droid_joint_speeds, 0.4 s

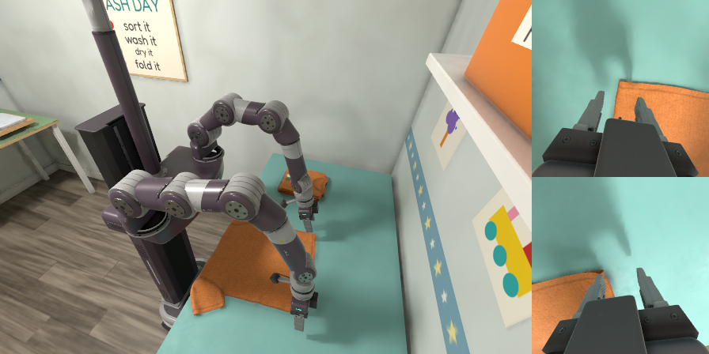R joints -2 78 -13 87 -22 24 22, 556 -205 833, 10 -15 -98, 0 -99 15, 57. L joints -4 48 30 84 -26 4 33, 518 164 850, 26 1 -97, 5 -100 0, 56. Torso joints 784. Base. Camera 552 -551 1662, -24 74 -63, 95 31 0

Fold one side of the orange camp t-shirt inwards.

[0.00, 0.08, -0.01, -0.17, 0.77, 0.25, -0.76, 0.39, 0.00, 0.00, 0.00, 0.00, 0.00, 0.00, 0.00, 0.41, 0.000, 0.000, 0.000, 0.000]
